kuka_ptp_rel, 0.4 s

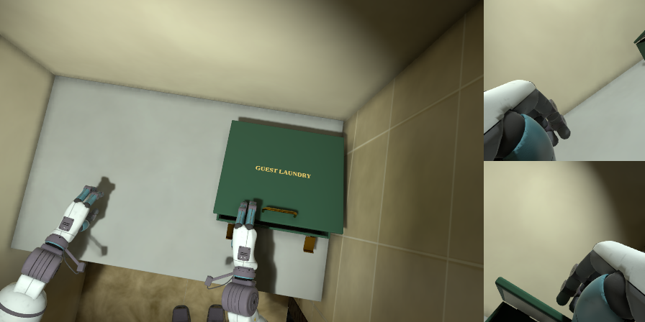R joints 0 12 -2 124 -20 -38 30, 634 -275 251, 72 -13 -68, 67 -12 73, 26, tips 22 35 153, 30 81 155, 6 82 154. L joints 17 43 -25 108 25 -36 20, 677 239 143, 40 -14 -91, -86 29 -43, 46, tips 21 -25 153, 30 -90 154, 6 -91 155. Torso joints 569. Base. Camera 629 -265 1330, 15 0 -99, -2 -100 0

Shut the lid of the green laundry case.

R: PTP_REL {A1 -4.21, A2 0.22, A3 -1.06, A4 -2.90, A5 -9.99, A6 7.21, A7 9.67}
R: GRIP(23.7)
L: PTP_REL {A1 0.13, A2 0.06, A3 0.10, A4 0.16, A5 0.02, A6 -0.06, A7 0.03}
L: GRIP(45.4)
SET_torso({t1 -0.9})
